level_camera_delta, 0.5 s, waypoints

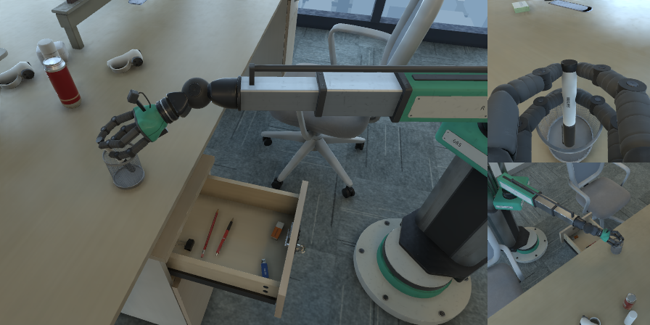R -329 549 565, -87 35 -36, -38 0 93, 11, tips 18 -13 146, 18 15 146, -18 14 146, -18 -13 146. Camera 1428, -1 74 68, 100 1 0

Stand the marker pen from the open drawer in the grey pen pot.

R500500500500500500511t500494501i500506501m500506501r500494501
